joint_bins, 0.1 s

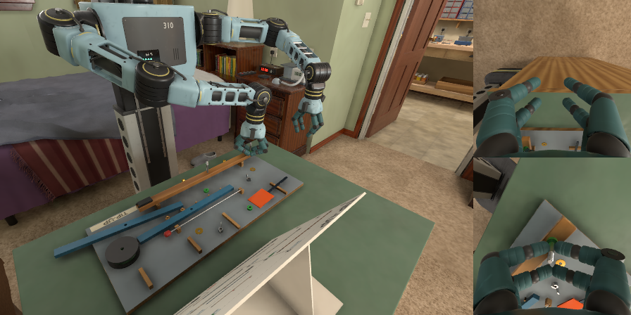R joints 67 -20 -93 52 71 -84 34, 397 157 821, -4 -4 -100, 76 64 -6, 5, tips 19 -11 109, 19 10 109, -19 6 108, -19 -6 108. L joints 88 71 -106 94 -92 72 24, 462 401 869, 0 0 -100, 100 1 0, 33, tips 18 25 131, 19 -25 131, -19 -25 131, -19 25 131. Torso joints 710. Base. Camera 884 -379 1274, -60 58 -54, 68 73 3

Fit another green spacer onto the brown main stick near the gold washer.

128 129 128 130 128 128 129 3 128 127 129 128 130 130 128 128 129 128 128 129 128 128 128 128 128 128 128 49 128 127 127 128 132 126 128 133 126 128 123 126 128 128 128 128
